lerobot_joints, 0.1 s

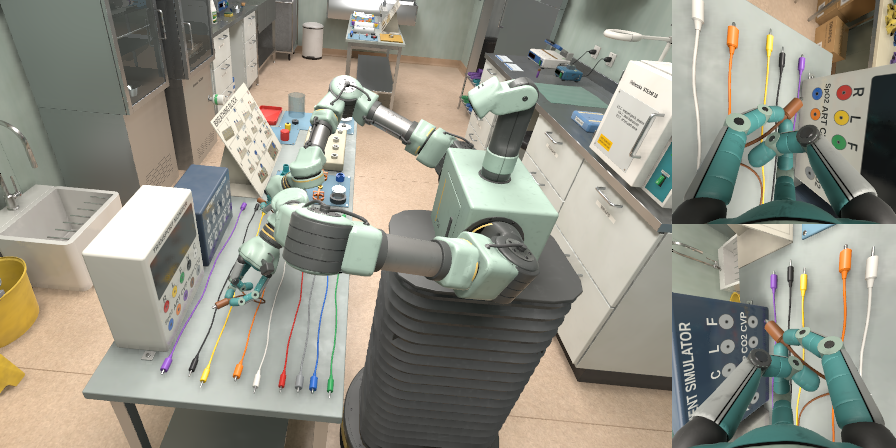R joints 112 24 -121 112 -150 107 94, 572 -204 954, 54 -43 -72, -57 45 -69, 15, tips 0 28 103, 10 2 145, -8 1 144. L joints 109 19 -118 107 -150 114 94, 574 179 953, 50 48 -72, 52 50 69, 16, tips 0 -28 103, 9 -3 145, -9 -3 145. Torso joints 309. Base. Camera 357 798 1614, 0 -82 -58, -100 -6 7
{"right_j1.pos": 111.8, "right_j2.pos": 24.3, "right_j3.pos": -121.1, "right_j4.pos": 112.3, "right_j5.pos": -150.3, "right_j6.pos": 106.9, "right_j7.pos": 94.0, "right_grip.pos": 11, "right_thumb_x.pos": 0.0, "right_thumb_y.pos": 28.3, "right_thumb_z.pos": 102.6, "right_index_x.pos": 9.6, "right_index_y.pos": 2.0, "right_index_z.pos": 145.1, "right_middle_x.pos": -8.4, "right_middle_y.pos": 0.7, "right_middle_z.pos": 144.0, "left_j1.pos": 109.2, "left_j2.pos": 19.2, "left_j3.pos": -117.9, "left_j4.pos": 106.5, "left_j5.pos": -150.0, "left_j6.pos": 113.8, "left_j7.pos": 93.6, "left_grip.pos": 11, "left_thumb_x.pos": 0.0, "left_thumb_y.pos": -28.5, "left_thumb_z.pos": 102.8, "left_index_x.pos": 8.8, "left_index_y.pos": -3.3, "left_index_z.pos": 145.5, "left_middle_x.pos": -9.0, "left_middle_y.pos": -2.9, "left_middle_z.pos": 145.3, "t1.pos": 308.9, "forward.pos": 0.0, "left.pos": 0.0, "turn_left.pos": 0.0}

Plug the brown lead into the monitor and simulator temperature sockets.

{"right_j1.pos": 110.9, "right_j2.pos": 27.1, "right_j3.pos": -120.1, "right_j4.pos": 115.8, "right_j5.pos": -152.9, "right_j6.pos": 98.3, "right_j7.pos": 88.7, "right_grip.pos": 0, "right_thumb_x.pos": 0.0, "right_thumb_y.pos": 28.6, "right_thumb_z.pos": 102.3, "right_index_x.pos": -4.6, "right_index_y.pos": -0.3, "right_index_z.pos": 138.1, "right_middle_x.pos": 5.5, "right_middle_y.pos": -1.8, "right_middle_z.pos": 136.6, "left_j1.pos": 108.3, "left_j2.pos": 20.9, "left_j3.pos": -116.4, "left_j4.pos": 110.8, "left_j5.pos": -153.0, "left_j6.pos": 105.7, "left_j7.pos": 89.5, "left_grip.pos": 0, "left_thumb_x.pos": 0.0, "left_thumb_y.pos": -28.6, "left_thumb_z.pos": 102.8, "left_index_x.pos": -4.8, "left_index_y.pos": -0.8, "left_index_z.pos": 138.2, "left_middle_x.pos": 4.5, "left_middle_y.pos": -0.7, "left_middle_z.pos": 138.3, "t1.pos": 308.9, "forward.pos": 0.1, "left.pos": -0.2, "turn_left.pos": 0.0}
